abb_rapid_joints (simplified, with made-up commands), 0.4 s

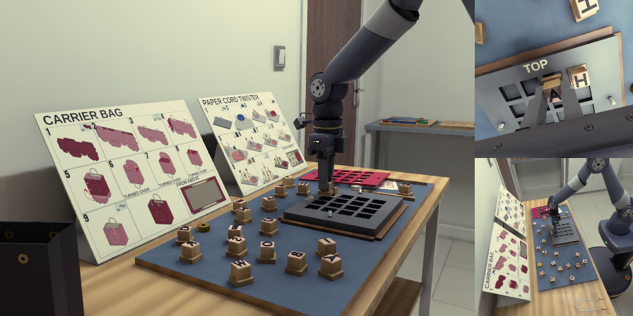R joints 16 45 87 0 48 -16, 505 -127 76, -1 1 -100, 0 -100 -1, 22. Torso joints 511. Base. Camera 154 784 337, 54 -82 -20, -84 -55 -1
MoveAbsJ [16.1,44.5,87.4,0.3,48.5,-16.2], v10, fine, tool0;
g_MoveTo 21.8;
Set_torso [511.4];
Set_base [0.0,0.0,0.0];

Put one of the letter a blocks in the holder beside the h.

MoveAbsJ [16.1,45.2,88.5,0.3,45.8,-16.3], v30, fine, tool0;
g_MoveTo 0.0;
Set_base [-0.1,0.0,0.0];
